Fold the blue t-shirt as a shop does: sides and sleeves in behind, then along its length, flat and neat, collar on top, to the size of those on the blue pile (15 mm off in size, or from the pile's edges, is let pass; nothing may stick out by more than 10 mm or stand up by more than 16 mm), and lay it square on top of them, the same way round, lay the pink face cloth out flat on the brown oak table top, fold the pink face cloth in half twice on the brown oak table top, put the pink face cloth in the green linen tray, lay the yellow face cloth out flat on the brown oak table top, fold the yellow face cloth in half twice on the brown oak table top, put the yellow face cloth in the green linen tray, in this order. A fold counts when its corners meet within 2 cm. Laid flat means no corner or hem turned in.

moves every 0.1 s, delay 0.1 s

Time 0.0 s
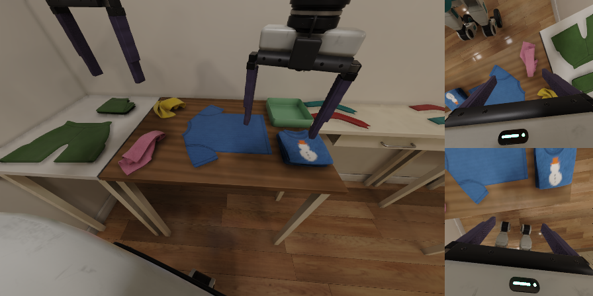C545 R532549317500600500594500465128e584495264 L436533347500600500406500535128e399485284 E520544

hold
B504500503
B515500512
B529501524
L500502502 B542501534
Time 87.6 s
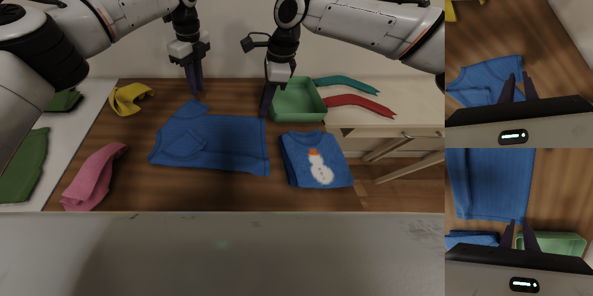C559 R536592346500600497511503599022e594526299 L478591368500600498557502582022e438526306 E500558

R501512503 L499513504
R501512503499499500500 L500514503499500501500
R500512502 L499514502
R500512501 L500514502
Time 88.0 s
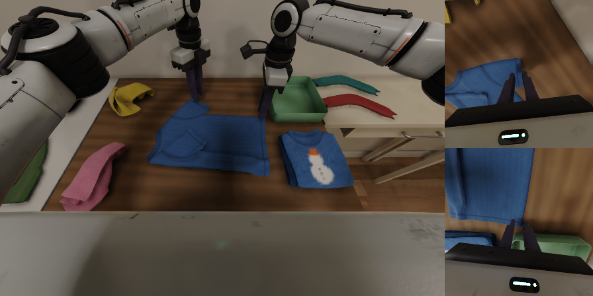C559 R536598348499600494510506599022e591530300 L477597370498600495557505582022e445530306 E500558

R500512501 L500514502
R500512501 L500513501
R500508500 L500508501
hold
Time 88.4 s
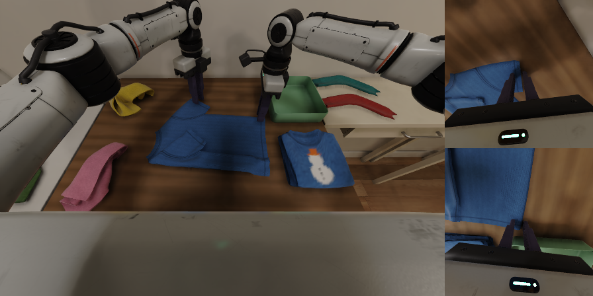C559 R536603348500600494510506599022e591532300 L477603371497600495557505582022e446533306 E500558

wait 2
L500500500
hold
R500499501
hold
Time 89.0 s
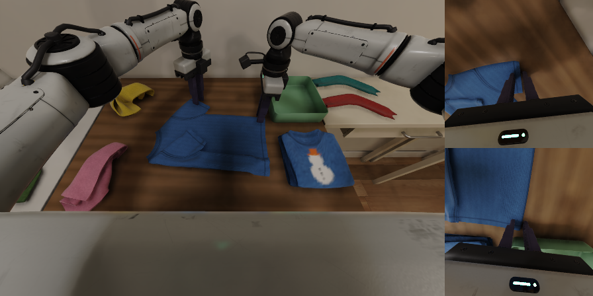C559 R537603348500600495510505599022e591532300 L477603371497600496557505582022e446533306 E500558

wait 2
R500501500 L500501500
R500503500 L500503500
R500504500 L500504500
R500504500 L500504500
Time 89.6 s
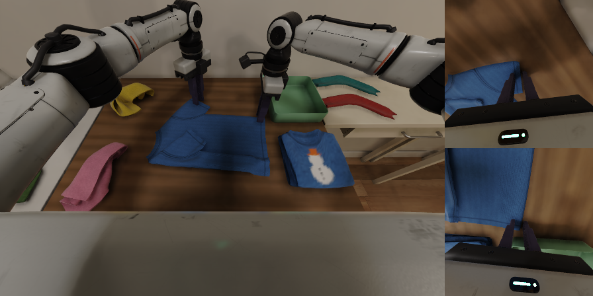C559 R536604348500600495510505599022e591532300 L477604371497600496557505582022e446533306 E500558

R500504500 L500503499
R500505499 L500503500
L500504500
hold
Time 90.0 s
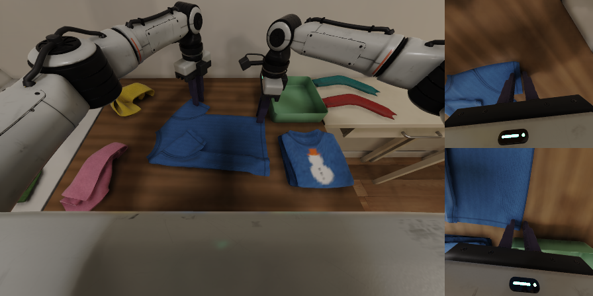C559 R536604348500600495510505599022e591533300 L477605371497600496557505582022e446534306 E500558

R500505500
hold
hold
R500505499500500500496 L500504500500500500497
hold
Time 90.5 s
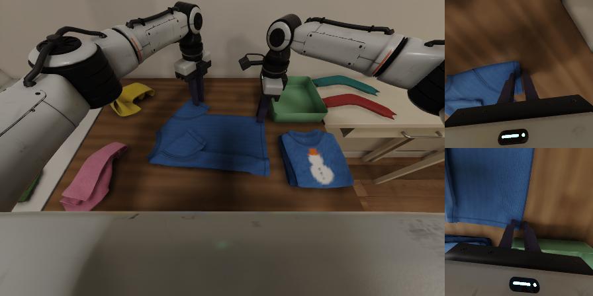C559 R536604348500600495510505599022e591533300 L477605371497600496557505582022e446534306 E500558

R500505498500500500492 L499503499500500500493
L499503499
R500505499500500500494 L499504499500500500495
R500505498 L499504499
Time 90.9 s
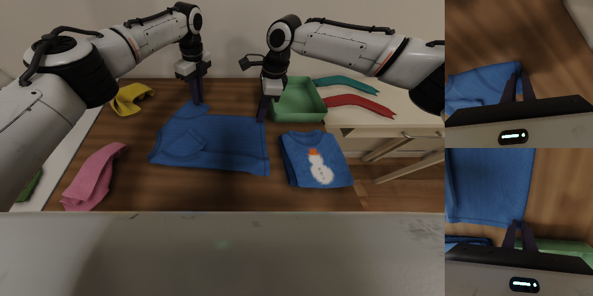C558 R536604348500600495510505599010e591533300 L477604370497600496557505582010e445534306 E500558

R500505498500500500497 L499504499499500500497
R500504498 L498504498
R500505498500500500497 L499504499500500500497
L498504499
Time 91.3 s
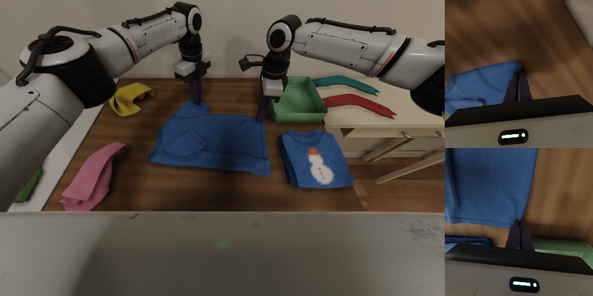C559 R536604347500600496510505599002e592533300 L476604370497600496557505582003e443533306 E500558

R500505497 L498504498
L498504498
R500504497
R500505497
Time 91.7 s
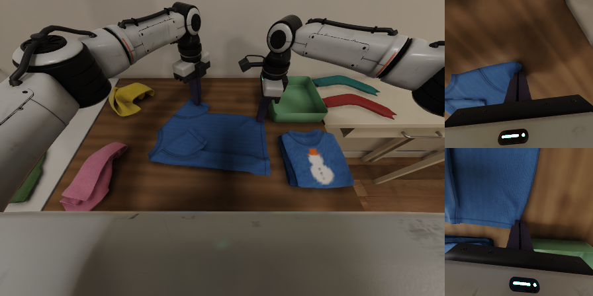C559 R536604347500600496510504599002e592533300 L476604369497600497557504582003e441533306 E500558

L499504499
hold
hold
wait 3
R500501497 L498496497500499500500
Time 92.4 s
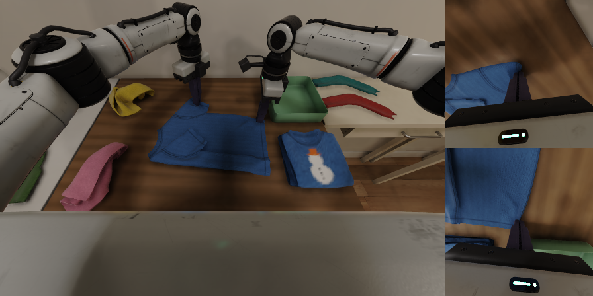C559 R536604346500600496510504599002e593533300 L476604369497600497557504582003e441533306 E500558

R500498496500500500500 L498487494501498500500
R500495496502500500500 L499481492502496500500
R500492496503500500500 L500480491502495500500
R499492495503500500500 L499482489503495500500
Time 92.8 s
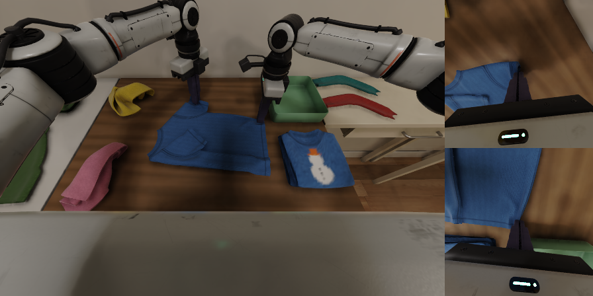C559 R536603345500600497510503599002e594532299 L475599367497600498554503584003e435531306 E500558

R499493495503500500500 L498482487503494499500
R500493494504500499500 L499483485503493499500
R500493493504500499500 L499484484504492499500
R499494492504500500500 L499485483505491499500e478490494
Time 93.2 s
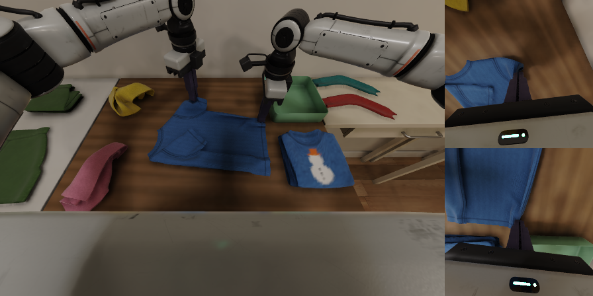C559 R536599343500600503510497599002e597530297 L475592361498600504546498589003e425527304 E500558

R499494492505500500500 L498487482504491499500e480488493
R499495492505500499500 L498489481504491500500e482491493
R499496492505500499500 L498490480505490500500
R499496491506500500500 L498491479506489499500
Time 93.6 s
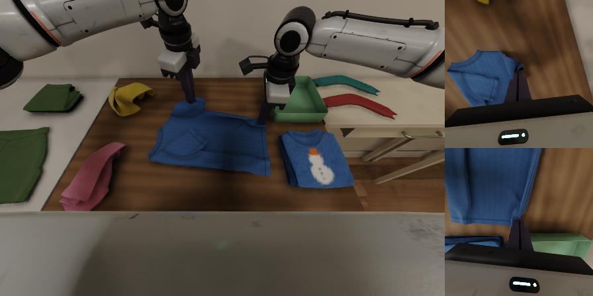C559 R536597339501599510510490599002e600529295 L474586353498599511533490594003e415522301 E500558

R499497491506500500500 L498492478506489499500
R499497491506500499500 L498494478506489499500
R499498491506500499500 L498497478506489500500
R500499491506500499500 L498499477506489500500
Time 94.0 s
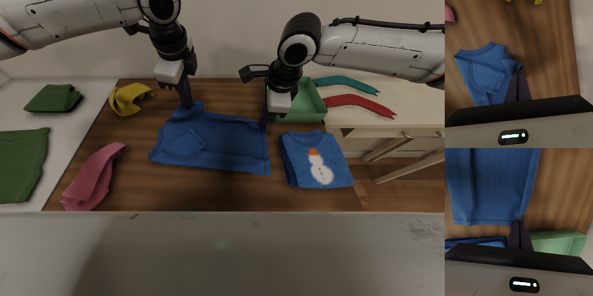C559 R535595335502598520509480598002e603528293 L473582344496598521517480596003e408521298 E500558

R500500490506500499500 L498500477506488499500
R499500490506500499500 L497502478506488499500e494495496
R499501491506500499500 L497504478506489499500
R500502491506500499500 L498505478506490499500
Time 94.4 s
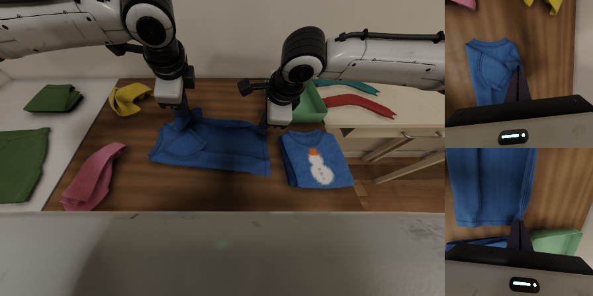C559 R535595331503596529509471595002e605527292 L472582333493595530500470595003e404519296 E500558

R499503491505500500500 L498507479505490500500
R499504492505500500500 L498509480505490500500
R499504492505500499500e501498500 L498510481505490500500
R499504492505500499500 L498512482505491499500
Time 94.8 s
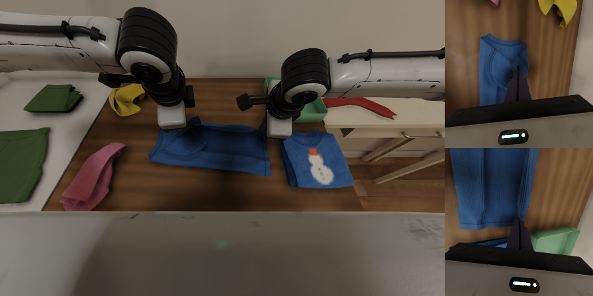C559 R534596327504593537509462592002e606528291 L471585324489592538485461591003e404519296 E500558

R499504493505500500500 L498513484504492499500
R500505494504500500500 L498514485503493500500
R500507495503500499500 L498516486503493500500e510506506
R499507495503500499500 L498517488503494500500e509507506
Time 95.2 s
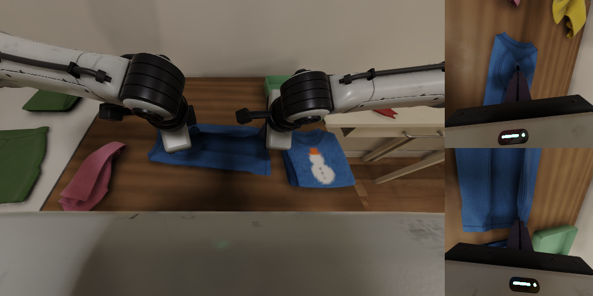C559 R534597324504590544509456589002e606528292 L471590317484589542474455585003e407522298 E500558

R499507495503500500500 L499518490503495500500e510508505
R500507496503500500500 L499519492502496500500e509511504
R500506498 L500517494502497500500
R499504499 L500510497
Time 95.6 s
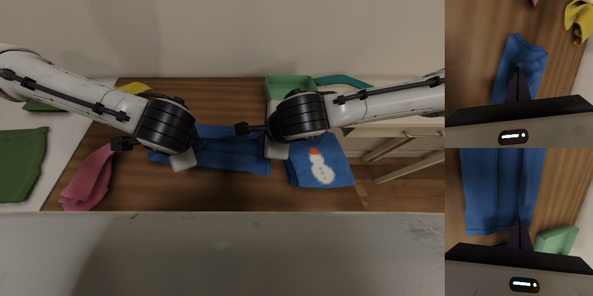C559 R534601322505587549509451587002e605530293 L470599312480587545466451581003e412527300 E500558

hold
R500500500
hold
hold
R500499500 L499498500
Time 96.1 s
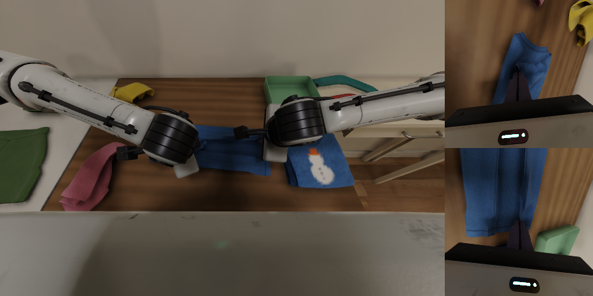C559 R534602322505587548509451587002e605531293 L470601311480587545466451580003e412528300 E500558

R500498500500500500510 L499496500500500500510
R500498500500500500506 L500497500500500500506
R500499500501500500512 L500499500500500500511
R500499500 L500499500
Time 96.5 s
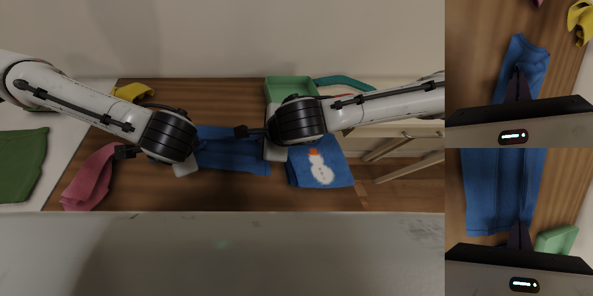C559 R534601322505587548509451587002e605530293 L470600311480587545466451580012e412527300 E500558

R500499499 L500498499
R500497496 L502497496e504494501
R500496493 L503496493e506491502
R500496492 L504496492e506490503
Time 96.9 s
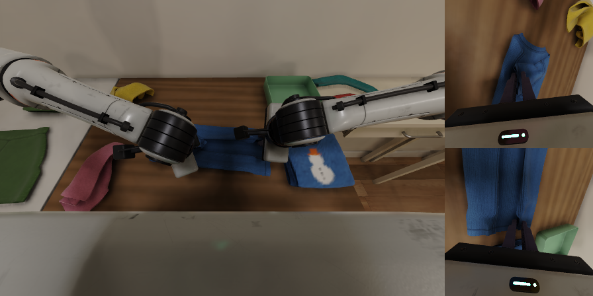C559 R534600321505587549508451587014e605530293 L470599310480587545466451580014e413526300 E500558

R499495491 L503495492e507489502
R499490493 L503490494e504488501
R499484496 L502485496e504480498
R499481497 L501483497e502475497
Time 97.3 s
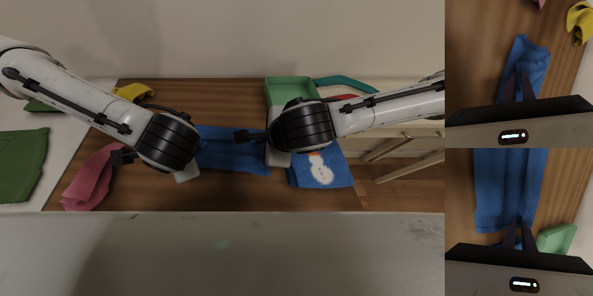C559 R534597317505587549509451587014e604528293 L472595307481587545466451580014e416519301 E500558

R500483496498500500500 L501484498499500499500e498481495
R501486496493500501500 L501487503493503498500
R502490494487500501500 L500490507486506496500
R501490493484500501500 L499492510484507495500
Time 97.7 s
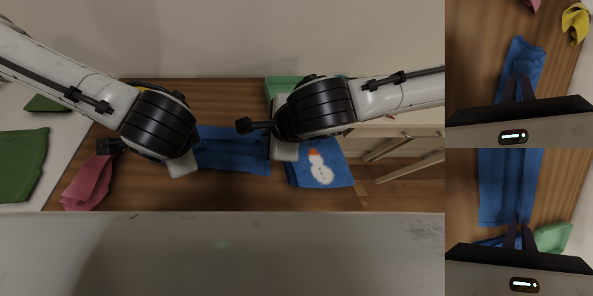C559 R534590316504589545509455589014e605524292 L472589307482589542467454583014e413513299 E500558

R502490493483500502500 L498492510484507495500
R502490493483500502500 L499492509484507495500
R502490493484501502500 L499491509484508495500
R501490493484501501500 L499491509484508495500
